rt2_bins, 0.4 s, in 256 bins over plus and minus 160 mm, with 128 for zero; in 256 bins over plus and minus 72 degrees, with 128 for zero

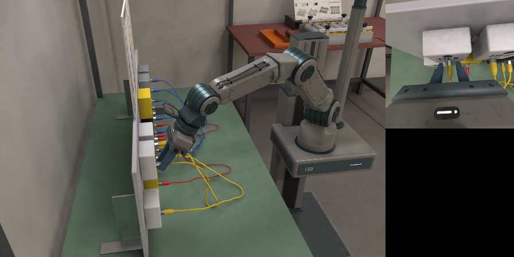R 399 -649 230, 3 -55 -84, -100 -4 -2, 32. Base. Camera 1194 -644 821, -85 9 -52, 12 99 -2

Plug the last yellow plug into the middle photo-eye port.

0 95 162 154 134 130 122 182 128 128 128
